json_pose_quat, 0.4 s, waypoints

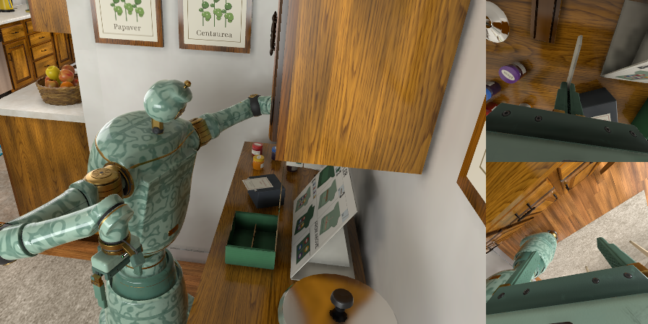R 358 -444 130, -1 0 -100, 0 -100 0, 110. L 488 415 129, 1 1 -100, 26 -97 -1, 2. Base. Camera 932 -955 859, -40 79 -47, 88 47 4
{"right": {"position": [0.358, -0.444, 0.130], "rotation": [0.000, 1.000, 0.000, -0.003], "gripper": 0.110}, "left": {"position": [0.488, 0.415, 0.129], "rotation": [0.006, -0.991, -0.131, -0.008], "gripper": 0.002}, "base": [0.000, 0.000, 0.000]}

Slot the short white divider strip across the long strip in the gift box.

{"right": {"rotation": [0.001, 1.000, 0.000, -0.001]}, "left": {"position": [0.415, 0.281, 0.140], "rotation": [0.002, -0.990, -0.142, -0.003], "gripper": 0.000}}
